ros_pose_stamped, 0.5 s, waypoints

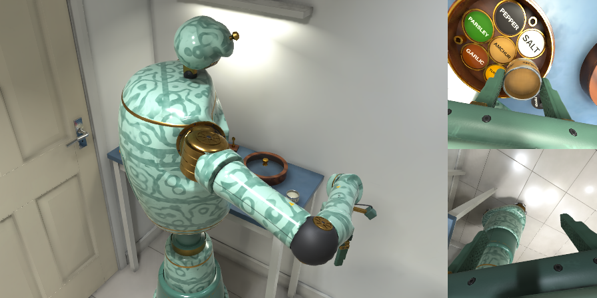R 386 -277 224, 0 0 -100, 0 -100 0, 110. L 134 377 108, 0 0 -100, 99 -14 0, 53. Base. Camera -61 -974 1051, 15 82 -55, 99 -16 3
right_pose: {position: {x: 0.3859, y: -0.2771, z: 0.2241}, orientation: {x: -1.000, y: 0.000, z: 0.000, w: 0.000}}
right_gripper: {position: 0.1100}
left_pose: {position: {x: 0.1337, y: 0.3769, z: 0.1080}, orientation: {x: 0.756, y: 0.655, z: 0.002, w: 0.001}}
left_gripper: {position: 0.0530}
base: {forward: 0.0000, left: 0.0000, turn_left: 0.000}

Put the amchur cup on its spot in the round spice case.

right_pose: {position: {x: 0.3857, y: -0.2772, z: 0.2238}, orientation: {x: -1.000, y: 0.000, z: 0.000, w: 0.000}}
left_pose: {position: {x: 0.0899, y: 0.3937, z: 0.1005}, orientation: {x: 0.712, y: 0.702, z: 0.001, w: -0.002}}
left_gripper: {position: 0.0431}
base: {forward: 0.0001, left: -0.0001, turn_left: 0.000}
